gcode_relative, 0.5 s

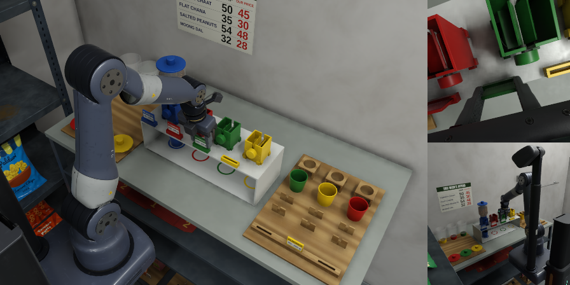R 477 -25 171, 20 0 -98, 1 -100 0, 49. Base. Camera -264 -594 1053, 59 42 -69, 58 -81 1

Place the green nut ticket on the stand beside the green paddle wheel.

G91 G1 X0.8 Y-0.1 Z-0.3 A0.0 B0.0 C0.0 S66.1
